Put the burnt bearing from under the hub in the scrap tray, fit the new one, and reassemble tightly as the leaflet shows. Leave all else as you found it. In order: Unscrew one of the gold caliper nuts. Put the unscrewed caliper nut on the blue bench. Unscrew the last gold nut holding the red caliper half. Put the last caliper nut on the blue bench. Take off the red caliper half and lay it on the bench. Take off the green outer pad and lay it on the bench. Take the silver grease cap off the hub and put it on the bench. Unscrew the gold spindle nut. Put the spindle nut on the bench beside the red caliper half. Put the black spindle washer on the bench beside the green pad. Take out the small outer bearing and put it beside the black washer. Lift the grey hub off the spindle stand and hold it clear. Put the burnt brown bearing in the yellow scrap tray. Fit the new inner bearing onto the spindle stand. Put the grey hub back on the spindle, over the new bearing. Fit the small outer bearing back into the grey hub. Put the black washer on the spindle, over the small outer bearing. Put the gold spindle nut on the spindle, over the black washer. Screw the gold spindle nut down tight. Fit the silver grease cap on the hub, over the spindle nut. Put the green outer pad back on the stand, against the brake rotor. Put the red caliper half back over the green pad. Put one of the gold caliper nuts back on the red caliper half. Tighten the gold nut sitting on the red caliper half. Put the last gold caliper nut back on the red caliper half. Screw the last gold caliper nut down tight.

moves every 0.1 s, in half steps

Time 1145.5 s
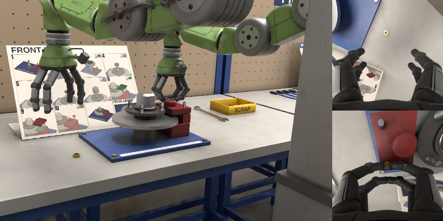C514 R502562548500600500411500454011t518487630i518514630m482505629r482495629e558504494 L430552484500600500456500410106t519561647i518440647m482439647r482561647e485495430

R504498499500510500500
R504498499500522500500
R506498501500528500500
R506498501502528500500
R506498499502528500500
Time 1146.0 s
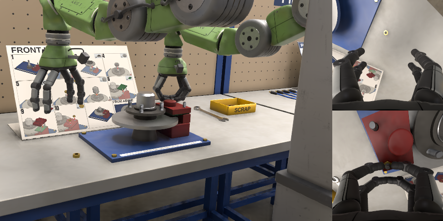C514 R503562548500600500404500472011t518487630i518514630m482505629r482495629e558505494 L430552484500600500456500410106t519561647i518440647m482439647r482561647e485495430

R506498499500528500500
R506498499500528500500
R506498499500528498500
R506498499500528498500
R506498499500528500500
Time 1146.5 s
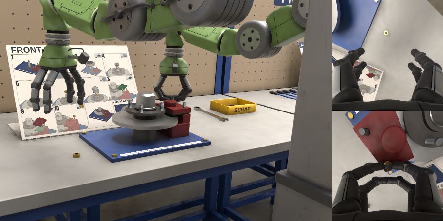C514 R504562548500600500400500497011t518487630i518514631m482505629r482495629e558506494 L430552484500600500456500410106t519561647i518440647m482439647r482561647e485495430

R506498499500530500500
R506498499500530500500
R506498499500528500500
R506498499502528500500
R506498499502530500500
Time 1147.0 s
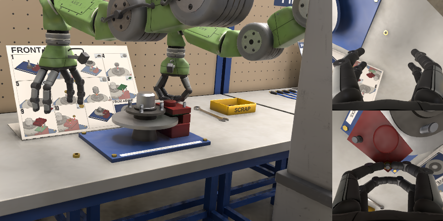C514 R506562548500600500402500522011t518487630i518514631m482505629r482495629e559507493 L430552484500600500456500410106t519561647i518440647m482439647r482561647e485495430

R506498499500530500500
R506500499500530498500
R506500497500528498500
R504500497500518500500i500464466
hold
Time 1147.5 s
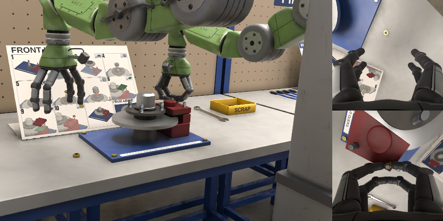C514 R506562548500600500408500540012t518487631i518515631m482505629r482495629e560508493 L430552484500600500456500410106t519561647i518440647m482439647r482561647e485495430

hold
Li500499500
Lt500502500i500497500m500498500r500502500
Lt500506500i500493500m500494500r500506500
Lt500510500i500490500m500490500r500510500
Lt500510500i500490500m500489500r500511500
Li500493500
Rm500469469
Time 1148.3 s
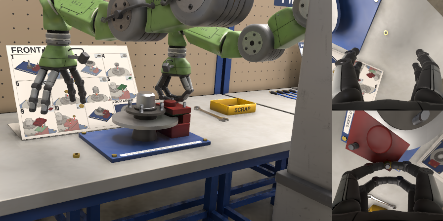C514 R506562548500600500408500540012t518487631i518515631m482505629r482495629e560508493 L430552484500600500456500410126t519573647i518426647m482426647r482574647e485495430

Rm500470469r500531469 Li500499500
Rr500530468
Rt501520486i500469477m500476478r500524478 L502500500500504500500t500497500i500503500m500503500r500497500
Rt500508496i500487494m500492494r500508494 L506508499500522500500t500492500i500509500m500509500r500491500
Rt500499500i500500501m500503500r500497500 L512516498500540500500t500489499i500511499m500511499r500489499
Ri500501500m500505500r500495500 L517522495500556500500t500490499i500510499m500510499r500490499
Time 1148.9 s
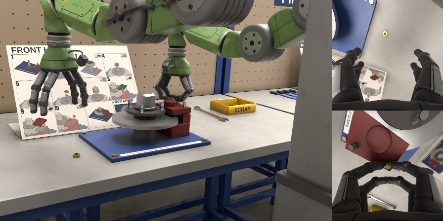C514 R506562548500600500409500540012t518486631i518514631m482505629r482494629e560508493 L431554484500600500443500418116t519566647i518434647m482434647r482566647e486496429

Rt500498499i500502500m500506500r500494500e498498500 L518524497500566500500t500492499i500510499m500510499r500490499e509530494
Rt500498499i500503499m500505500r500495500 L518526497500572500500t500494500i500512500m500512500r500489500
Rt500495500i500506500m500508501r500492501 L520528497500572500500t500495500i500512500m500512500r500488500
Rt500491500i500511500m500513501r500488501 L520528497500570500500t500494500i500513500m500513500r500488500
Ri500512500m500511501 L520528497502570500500t500493500i500512495m500512495r500488496
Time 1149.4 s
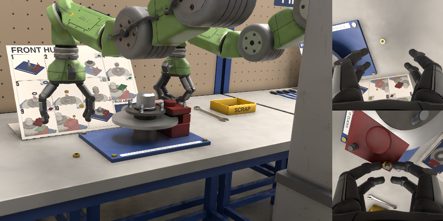C514 R506562548500600500409500541024t518480631i518521631m482516630r482484630e560508493 L436561484500600500405500469088t519555647i518451646m482451646r482549647e489503428

Ri500510500 L520526497502572500500t500492500i500512490m500512490r500488491
Ri500502499r500498500 L520528497500572500500t500492500i500513485m500513485r500487485
Ri500496499m500500501 L520528497500570502500t500491497i500511489m500511489r500489488
R502496500t501501500i500494500m500499500 L520526497500570502500t500491492i500511493m500511493r500489492
R502484500i500494500r500501500 L520526497500572500500t500491489i500510498m500510498r500490497
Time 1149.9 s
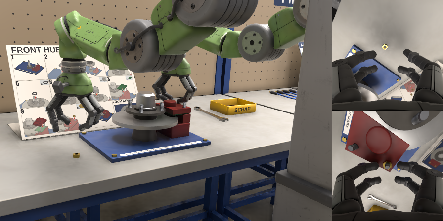C514 R506562548500600500409500541034t518475631i518525630m482522631r482478630e560507493 L440569483500600500406500533055t519541643i518471631m482471631r482530631e492509425

R502470500t500503500 L518528497500572500500t500488487i500506499m500506499r500494499
R506456501500498500500t500503500m500499500 L518528497500570500500t500489491i500504500m500504500r500495500
R515452506500496500500r500501500 L518526497500568500500t500491495
R534460521500488500500i500499500 L516520498502556500500t500494499
R556476534500480498500 L512514498502542500500t500495500
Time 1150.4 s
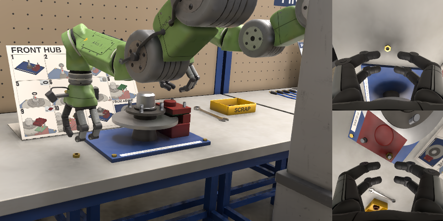C514 R510552550500600500407500537027t519479631i518522630m482521630r482479630e561505494 L445576483500600500442500582033t519526631i518478631m482478631r482522631e494513424

R576482547500472498500 L508508499500522500500t500496500
R590482555500468500500
R592480558498466500500
R590480557500466498500
R581484550502470498500
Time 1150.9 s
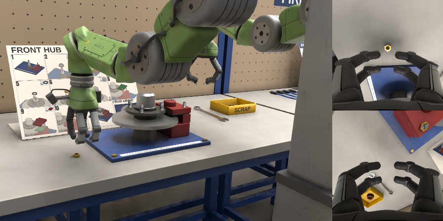C514 R531547565500600500400500509026t519479631i518521630m482521630r482479630e569501500 L446577483500600500451500587029t519522631i518478631m482478631r482522631e495514423

R569492540500474500500
R549510529500482500500
R531526517502488498500
R515530508
R504522501
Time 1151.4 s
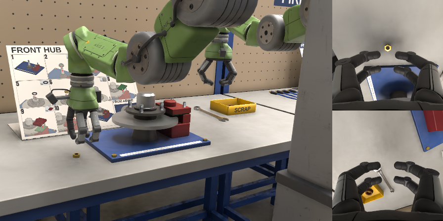C514 R543551572500600500400500494026t519479631i518521630m482521630r482479630e574501503 L446577483500600500450500587029t519522631i518478631m482478631r482522631e495514423

R500510498
hold
hold
hold
L502512498
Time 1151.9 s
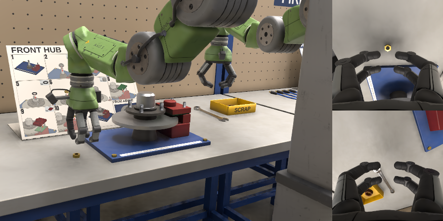C514 R543553572501600500400501494026t519479631i518521630m482521630r482479630e574502502 L445577483500600500450500587029t519522631i518478631m482478631r482522631e495514423

L502528498500496502500
L502540498
L502544500
L502536500
L502524498
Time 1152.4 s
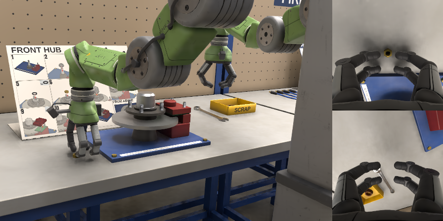C514 R543553572501600500400501494026t519479631i518521630m482521630r482479630e574502502 L446587483500600500449500586029t519522631i518478631m482478631r482522631e495516424

hold
hold
hold
Lt500496500i500505500m500505500r500495500
hold
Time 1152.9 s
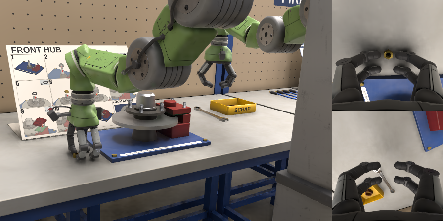C514 R543553572501600500400501494026t519479631i518521630m482521630r482479630e574502502 L446588483500600500449500586025t519520631i518480631m482480630r482520631e495516423

Lt500496500i500505500m500505500r500495500
Lt500497500i500505500m500505500r500495500
Lt500497500i500505500m500505500r500495500
Lt500497500i500505500m500505500r500495500
Lt500499500i500501500m500505500r500495500
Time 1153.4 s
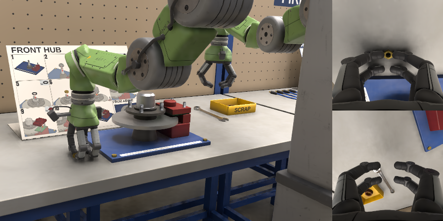C514 R543553572501600500400501494026t519479631i518521630m482521630r482479630e574502502 L446588483499600500449500586015t519516631i518486631m482487630r482512631e495516423

Lt500502500i500499500m500505500r500495500
Lm500505500r500495500
Lm500505500r500495500
Lm500505500r500495500
Lt500496499i500503499m500502499r500498499
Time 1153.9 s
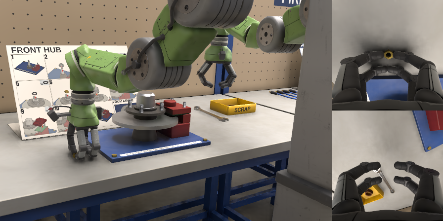C514 R543553572501600500400501494026t519479631i518521630m482521630r482479630e574502502 L446588483499600500449500586017t519518631i518485631m482493631r482507631e495516423

Lt500493498i500507497m500504497r500495497
Lt500492497i500509496m500507495r500493495
L500500498
Li500509496
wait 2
L502486500
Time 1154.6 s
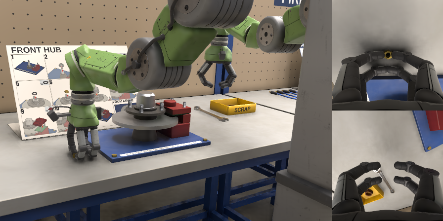C514 R543553572501600500400501494026t519479631i518521630m482521630r482479630e574502502 L446588483500600500449500586012t519515630i518486630m482494630r482506630e495516423

L502468500
L500440500
L500416498
L500400498
L502392498
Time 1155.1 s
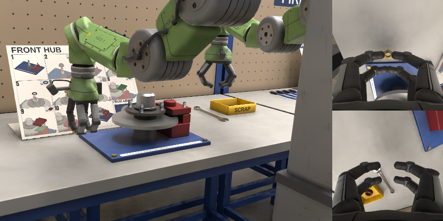C514 R543553572501600500400501494026t519479631i518521630m482521630r482479630e574502502 L446569483499600501449499586012t519515630i518486630m482494630r482506630e495512423

L507390503
L513392508500502498500
L533406519500508498500
L554424532498512498500
L574450545498514498500
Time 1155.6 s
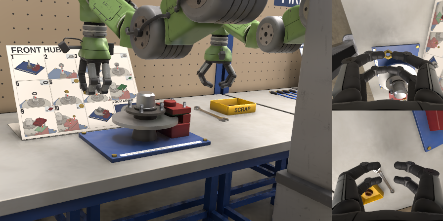C514 R543553572501600500400501494026t519479631i518521630m482521630r482479630e574502502 L454544488499600501454499589012t519515630i518486630m482494630r482506630e496502425

L588472555500516498500
L594488556500518498500
L594492556500518498500
L594494558500518498500
L592494558500518498500
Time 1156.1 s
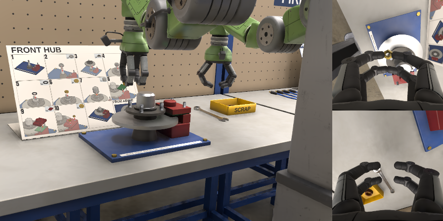C514 R543553572501600500400501494026t519479631i518521630m482521630r482479630e574502502 L478542504499600500469500595012t519515630i518486630m482494630r482506630e501498432

L592494556502518500500
L594494556502518500500
L594494556502518498500
Re498498502 L592494556502520498500e524494551
L592498554502518498500
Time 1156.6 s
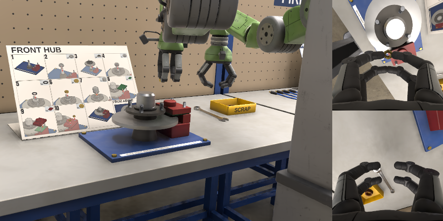C514 R543553572501600500400501494026t519479631i518521630m482521630r482479630e574502502 L503541520499600500486500599012t519515630i518486630m482494630r482506630e507495443

L587502553502518500500
L574518545502514500500
L556540532502510498500
L531554517502506498500
R499498496 L511554506
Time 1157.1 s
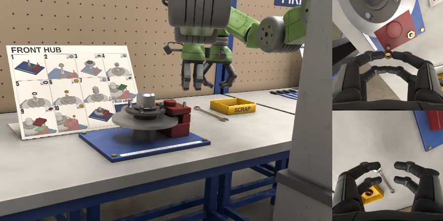C514 R543553572500600500400500494026t519479631i518521630m482521630r482479630e574502502 L518550530500600499496501600012t519515630i518486630m482494630r482506630e513496453

L502542500
L499526496
L497512496
hold
L500500498502500500500
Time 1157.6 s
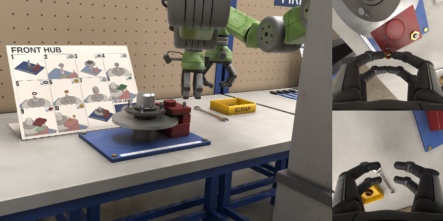C514 R543553572500600500400500494026t519479631i518521630m482521630r482479630e574502502 L518555530500600500496500600012t519515630i518486630m482494630r482506630e514499453

hold
L499498496
hold
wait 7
L497498496
hold
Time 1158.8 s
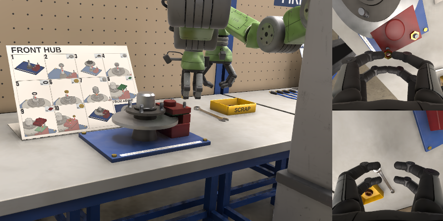C514 R543553572500600500400500494026t519479631i518521630m482521630r482479630e574502502 L518555530500600500496500600012t519515630i518486630m482494630r482506630e513499452

hold
hold
L499506496
L499514496
L499516496498500500500
L499512496
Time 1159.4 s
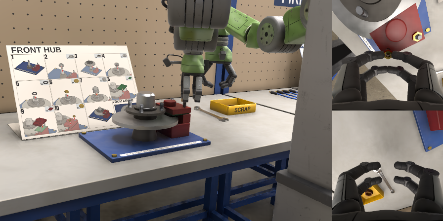C514 R543553572500600500400500494026t519479631i518521630m482521630r482479630e574502502 L518558530500600499496501600012t519515630i518486630m482494630r482506630e513500453

L499510496
L498508498
L497508496
L499510496502504500500
L499508494502516500500
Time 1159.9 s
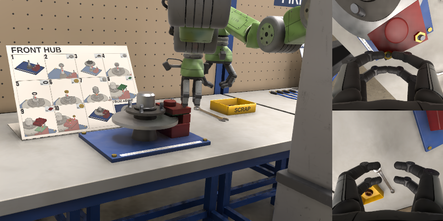C514 R543553572500600500400500494026t519479631i518521630m482521630r482479630e574502502 L518561530500600500498500600012t519515630i518487630m482494630r482506630e513501452

L499502492500530500500
L496500490500536500500
L496500490500538500500
L496500490500538500500
L496500490500534500500
